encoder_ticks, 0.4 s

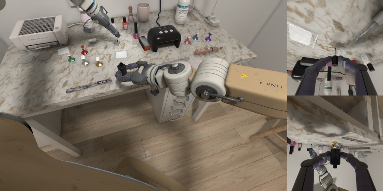R joints 94 -12 -106 77 -10 -10 6, 399 274 64, 18 89 -42, -98 20 0, 19, tips 0 -17 145, 0 19 146. L joints -58 132 47 65 -41 24 9, 605 453 53, 50 -18 -85, 34 94 0, 12, tips 0 14 146, 0 -14 146. Torso joints 313. Camera 112 37 411, 52 27 -81, 47 -88 0
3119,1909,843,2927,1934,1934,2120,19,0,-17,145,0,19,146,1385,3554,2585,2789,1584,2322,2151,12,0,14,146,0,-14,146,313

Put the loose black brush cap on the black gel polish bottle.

3108,1908,837,2923,1942,1933,2111,4,0,6,133,0,-18,126,1512,3527,2579,2899,1501,2313,2170,0,0,7,143,0,-4,143,313
